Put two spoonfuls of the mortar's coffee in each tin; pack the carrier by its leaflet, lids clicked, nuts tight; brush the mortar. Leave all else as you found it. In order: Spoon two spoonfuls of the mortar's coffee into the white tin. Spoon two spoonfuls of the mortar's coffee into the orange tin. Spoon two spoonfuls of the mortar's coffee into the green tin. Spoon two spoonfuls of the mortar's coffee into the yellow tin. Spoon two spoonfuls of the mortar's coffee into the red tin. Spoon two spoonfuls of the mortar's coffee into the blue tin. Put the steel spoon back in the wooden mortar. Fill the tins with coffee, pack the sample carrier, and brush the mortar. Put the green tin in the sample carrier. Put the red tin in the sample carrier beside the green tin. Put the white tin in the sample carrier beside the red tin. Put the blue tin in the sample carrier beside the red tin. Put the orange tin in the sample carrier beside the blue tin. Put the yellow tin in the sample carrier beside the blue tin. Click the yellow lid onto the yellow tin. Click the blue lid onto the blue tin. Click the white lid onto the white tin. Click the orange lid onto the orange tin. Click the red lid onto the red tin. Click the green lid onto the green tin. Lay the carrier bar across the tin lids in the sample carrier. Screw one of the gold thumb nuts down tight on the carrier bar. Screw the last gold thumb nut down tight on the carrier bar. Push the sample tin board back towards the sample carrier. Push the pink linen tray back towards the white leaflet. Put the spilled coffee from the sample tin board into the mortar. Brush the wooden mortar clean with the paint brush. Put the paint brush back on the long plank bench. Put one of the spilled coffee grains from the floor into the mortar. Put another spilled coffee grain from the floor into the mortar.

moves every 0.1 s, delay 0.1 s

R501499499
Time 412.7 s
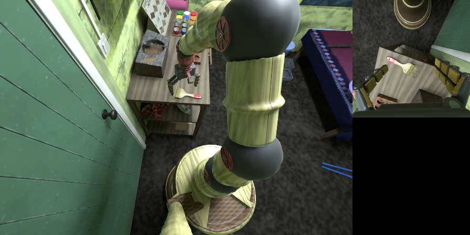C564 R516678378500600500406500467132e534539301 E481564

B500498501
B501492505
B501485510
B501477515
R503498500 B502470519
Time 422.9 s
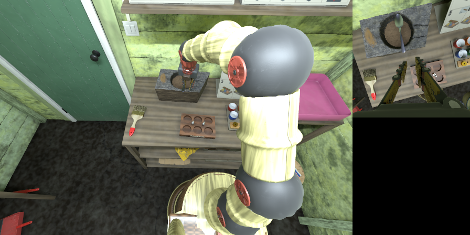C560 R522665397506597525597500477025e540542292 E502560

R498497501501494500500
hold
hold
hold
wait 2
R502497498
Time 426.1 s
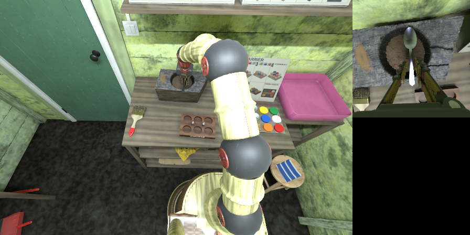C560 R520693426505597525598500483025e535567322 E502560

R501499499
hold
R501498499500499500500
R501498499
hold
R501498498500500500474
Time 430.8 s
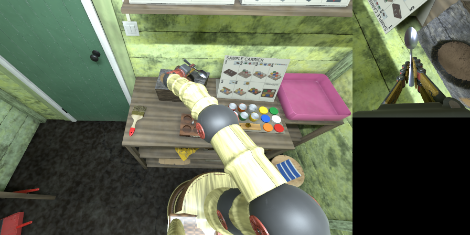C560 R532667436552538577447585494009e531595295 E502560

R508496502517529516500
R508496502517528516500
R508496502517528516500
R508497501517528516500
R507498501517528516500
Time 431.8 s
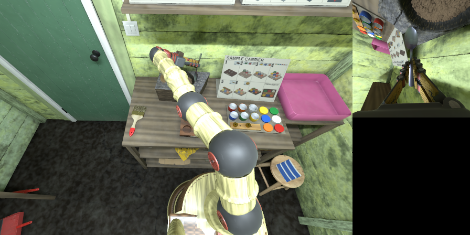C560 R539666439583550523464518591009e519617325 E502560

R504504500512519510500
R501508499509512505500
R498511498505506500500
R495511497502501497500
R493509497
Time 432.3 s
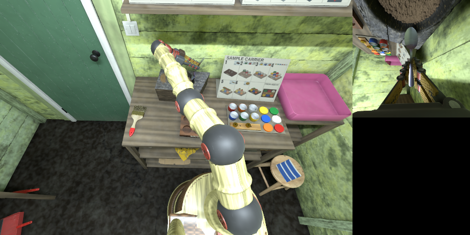C560 R538672439583554513483502599009e518623331 E502560

R491506496
R491504496
R491504496
R491504496
R495506497499500504500
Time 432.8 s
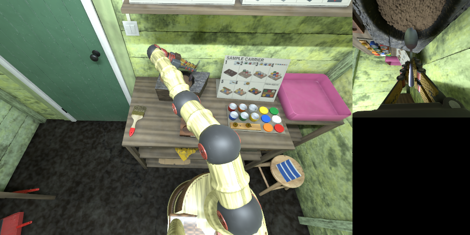C560 R533676438584553514482502598009e515626331 E502560

R504508499497500514500
R513510500496500523500
R516512500495500528500
R514512500495500528500
R508512500496500525500
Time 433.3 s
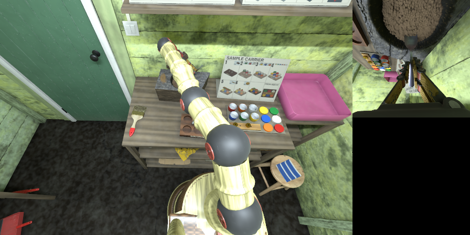C560 R537682439561578510482503598009e523619331 E502560

R501509499497500518500
R494503497499500509500
R491501497500500506500
R496504497498500511500
R503508498496500518500
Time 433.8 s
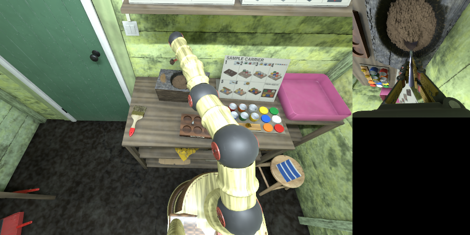C560 R535687439537593506481502598009e532614332 E502560

R510508499496500522500
R511505500496500525500
R510500500496500527500
R507496499495501528500
R504492496495501529500
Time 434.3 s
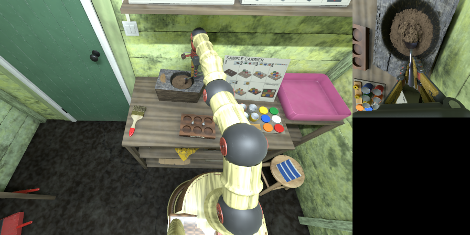C560 R538690439492600497481501598009e547613335 E502560

R500489494495500530500
R498486492495500531500
R498486489495500528500
R500487485497500522500
R502490480498500514500
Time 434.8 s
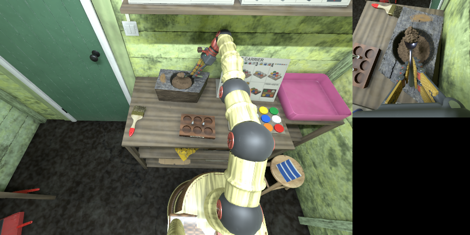C560 R536685435446583490481499598009e562615336 E502560

R505492474500500502500
R507495472501500494500
R506495474501499492500
R505497481500499493500
hold
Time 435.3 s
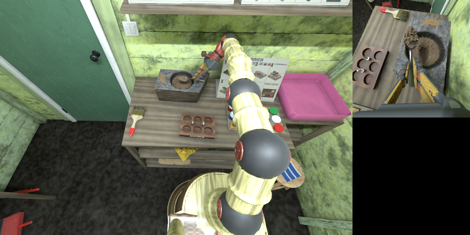C560 R539683424450586492481498598009e562603326 E502560

hold
R501500499
hold
hold
R500498505501500497500
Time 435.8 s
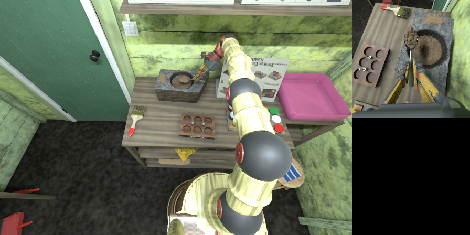C560 R539683423451587491481499598009e561603326 E502560

R499500514501500493500
R497502524502500489500
R496502528503500486500
R496500524504500483500
R496497517504501481500
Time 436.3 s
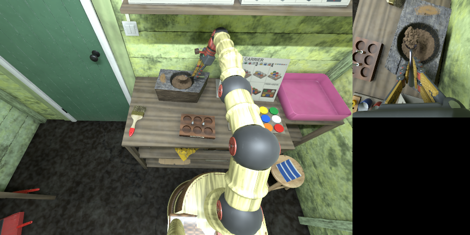C560 R538685435471595493480501598009e554607334 E502560

R495493508505501479500
R495491503505500477500
R495490501505500477500
R495490500504500478500
R495489499503500481500
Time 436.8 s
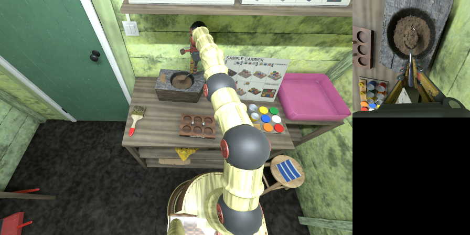C560 R535681439511599501481501598009e541604333 E502560

R495489498503500485500
R495489497503500488500
R496490496502500491500
R501498497499500503500
R506507499496500517500
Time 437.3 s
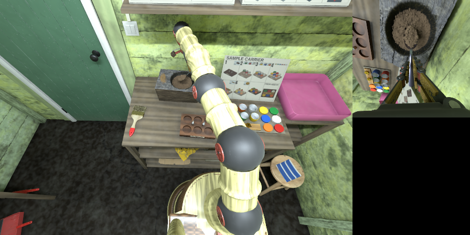C560 R533677438529596505481501598009e534603332 E502560

R511511501496500524500
R511511501496500525500
R509509499496500524500
R506508498496500524500
R504504496497500525500
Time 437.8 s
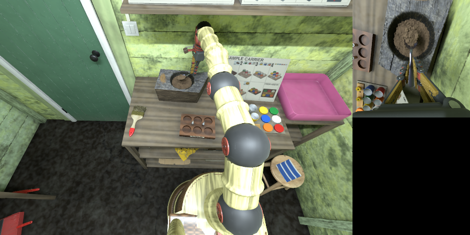C560 R536684439484599496481501598009e549606336 E502560

R502500494497500525500
R501497492496500524500
R500496490496500523500
R501496486497500518500
R503494482499500511500
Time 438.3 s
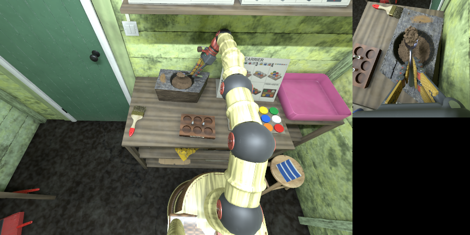C560 R536685434447584490481499598009e561610337 E502560

R505494477500500502500
R507494473500500496500
R506495476501500494500
R505497481500500495500
R503498490499499497500
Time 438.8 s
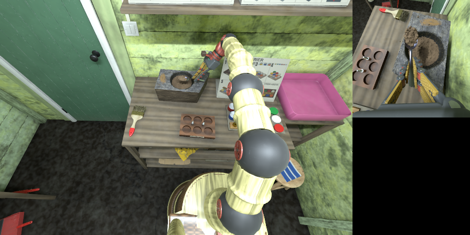C560 R539683424450586491481499598009e562599328 E502560

R502499497
R501499499500500500500
hold
hold
hold
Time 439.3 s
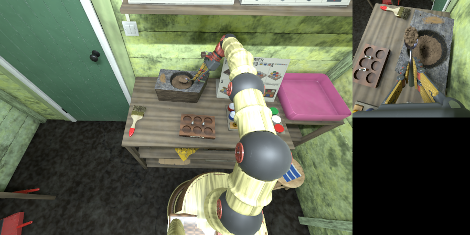C560 R539683423450586491481499598009e561598327 E502560

hold
R506499498500500499500
R511498496501500497500
R517496493501500496500
R521496490501500495500
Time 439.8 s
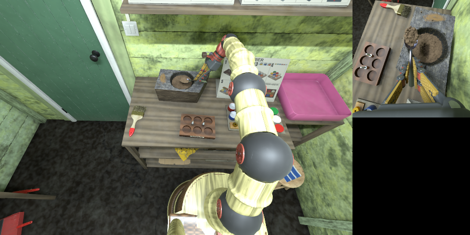C560 R543683421454588492481499598009e562596325 E502560

R519496492501500496500
R514498494500500497500
R507499497
hold
hold
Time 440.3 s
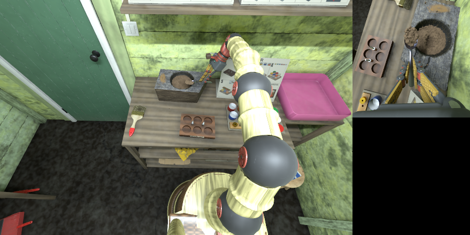C560 R549683419458590492481500598009e563594323 E502560

hold
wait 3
R500498498
hold
hold
hold
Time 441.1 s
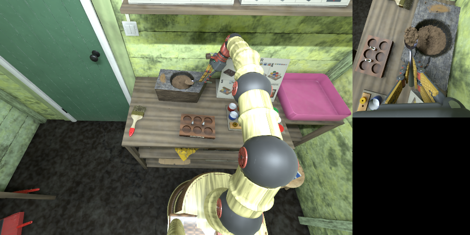C560 R549683419458590492481500598009e563594323 E502560

R507499499
R516501498501500499500
R530505497501500498500
R543507496
R554510496500500498500
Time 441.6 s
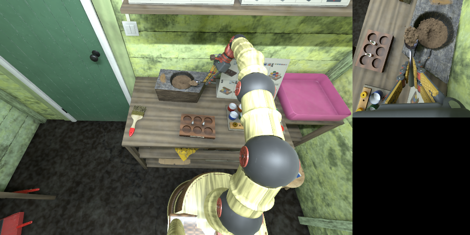C560 R558684419460591493481499598009e566594323 E502560

R561512496501500497500
R563512496501500496500
R563511495501500496500
R563511495501500496500
R562512496501500496500
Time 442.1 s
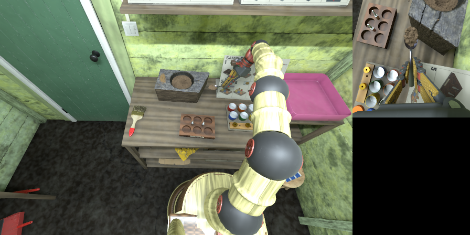C560 R595692417464593494481499598009e583600325 E502560

R562513496500500496500
R562512496501500496500
R562512495501500496500
R562511496501500496500
R562512496501500496500
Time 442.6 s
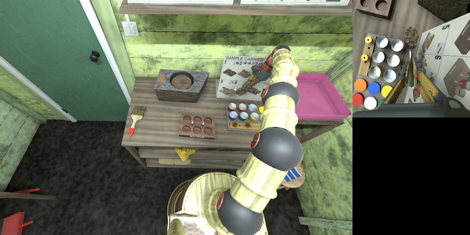C560 R629700415470595494481500598009e599612328 E502560

R561512496501500496500
R554511496501500496500
R545509496
R531505496501500497500
R517502497
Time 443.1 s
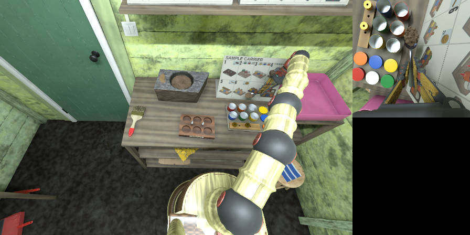C560 R656707413474596495481500598009e612629330 E502560

R505498498
Re504499506
Re503496505
Re503498505
hold
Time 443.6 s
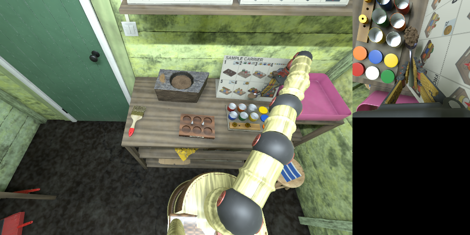C560 R658707413475597495481500598009e614630331 E502560

hold
R499499491500500499500
R501500485501500498500
R503500478501500496500
R504500474501500495500
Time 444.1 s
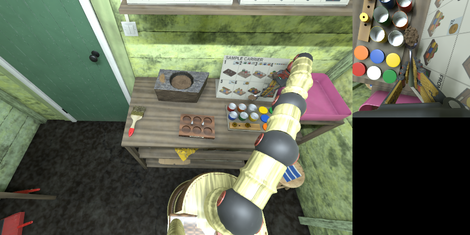C560 R659708409477597496481500598009e613625328 E502560

R504502473501500496500
R505502475500499495500
R503502480500499492500
R500499486502500489500
R495496491502500486500
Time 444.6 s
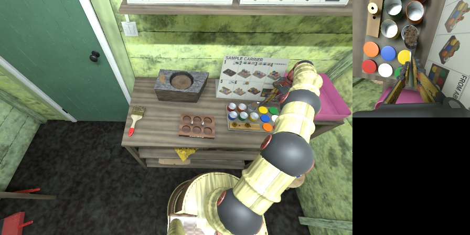C560 R661710397491600498480500598009e607606318 E502560

R493492495502500483500
R492491497503500482500
R492490498503500482500
R491489497503500482500
R490488498503500483500
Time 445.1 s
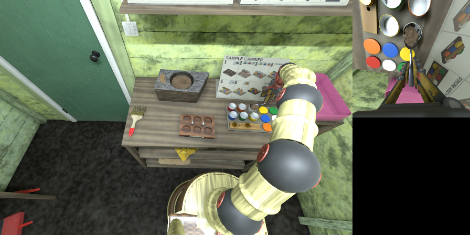C560 R659707396524597504480501598009e593593312 E502560

R489487498503501483500
R489487497503501483500
R489488497502500483500
R488488497502500483500
R488488497503500483500
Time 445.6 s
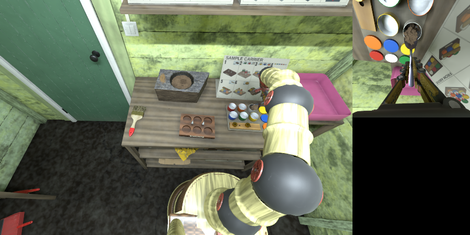C560 R654702395550586508481502598009e582589307 E502560

R488488497503500483500
R489488497503501484500
R490488498502501486500
R491487498502500488500
R492487498502500489500
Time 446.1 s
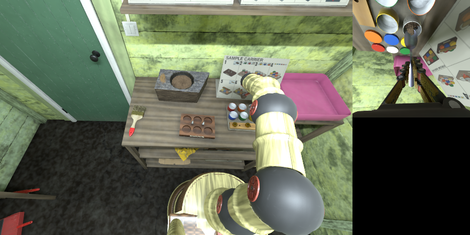C560 R648695394574566512481502598009e570592301 E502560

R493488497502500490500
R494490498501500492500
R496494498
hold
R500499499500500499500
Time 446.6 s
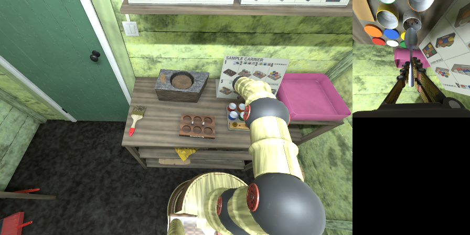C560 R646692394581557513482503598009e567594300 E502560

hold
hold
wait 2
R499498498
hold
R499498499
